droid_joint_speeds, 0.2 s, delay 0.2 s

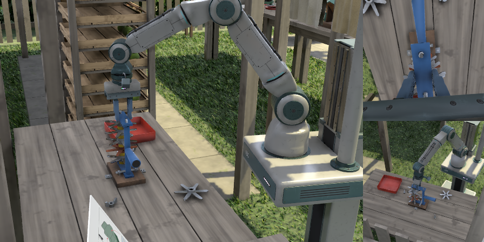R joints 13 31 0 89 -1 60 68, 598 -122 223, 0 -1 -100, 98 17 0, 31. Torso joints 509. Camera 668 1321 791, -17 -91 -38, -98 18 1

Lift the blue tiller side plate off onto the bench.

[-0.01, -0.08, -0.01, -0.11, 0.01, 0.19, -0.01, 0.80, 0.000]
